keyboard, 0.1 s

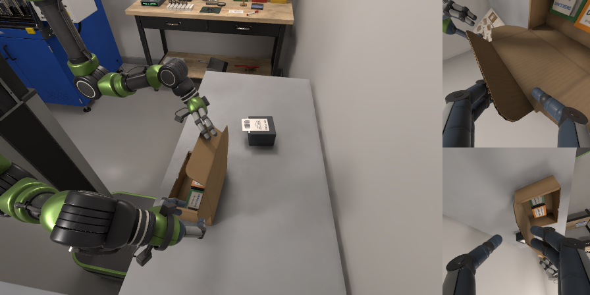R -76 508 231, 34 77 54, -85 -1 53, 46, tips 0 -32 146, 12 31 146, -12 31 146. L -25 515 500, 48 35 -81, 26 82 51, 50, tips 0 34 146, 12 -33 146, -12 -33 147. Base. Camera 753, 0 75 66, 100 0 0

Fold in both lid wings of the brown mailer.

R> x1 L> d2 r2 w1 k2 j3 x1
